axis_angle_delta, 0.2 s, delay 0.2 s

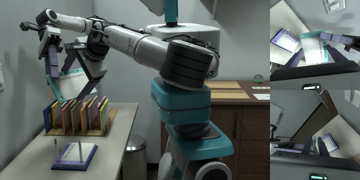R 498 101 283, -9 71 -70, 43 -61 -67, 26. L 436 93 262, 43 -61 -67, 39 -54 75, 104. Base. Camera 360 1019 505, -14 -95 -29, -99 15 -3

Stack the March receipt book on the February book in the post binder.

right position: 0.2 -1.9 1.5; rotation: -0.29 -0.63 0.72 0.7
left position: -0.3 0.8 -1.7; rotation: 0.50 0.60 0.62 4.0; gripper: 10.0
base: 0.0 0.0 0.0
